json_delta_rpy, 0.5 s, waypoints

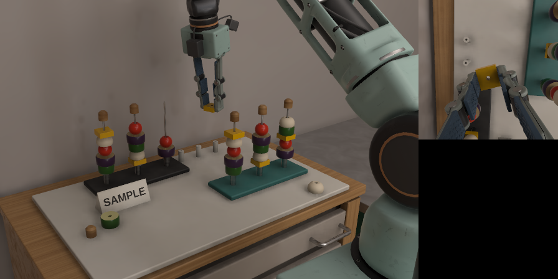R 665 -109 182, 6 -15 -99, -93 -36 -1, 29. Base. Camera -242 476 517, 78 -50 -37, -54 -84 0

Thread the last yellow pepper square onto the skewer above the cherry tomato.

{"arm": {"position": {"x": 10.9, "y": 31.4, "z": 21.0}, "rotation": {"roll": -0.2, "pitch": 0.0, "yaw": 21.0}, "grip": 0.18}, "base": {"forward": -0.5, "left": -0.1, "turn_left": 0.0}}
